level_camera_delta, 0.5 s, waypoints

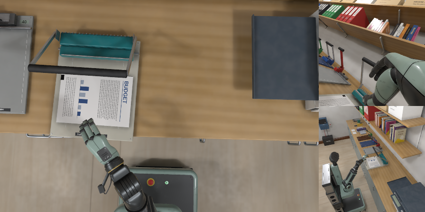R -247 940 24, -43 64 64, -36 -77 53, 45, tips 14 17 124, 21 77 126, 4 77 125, -13 77 122. Camera 1130, -1 99 12, 100 1 0

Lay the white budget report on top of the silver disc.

done
